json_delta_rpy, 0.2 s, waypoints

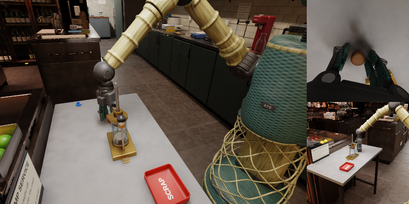R 794 -434 27, 0 0 -100, -47 88 0, 52. Base. Camera 1037 231 496, -53 -70 -48, -81 59 3

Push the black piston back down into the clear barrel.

{"arm": {"position": {"x": 0.3, "y": -0.5, "z": 24.4}, "rotation": {"roll": 0.0, "pitch": 0.0, "yaw": 2.0}}}
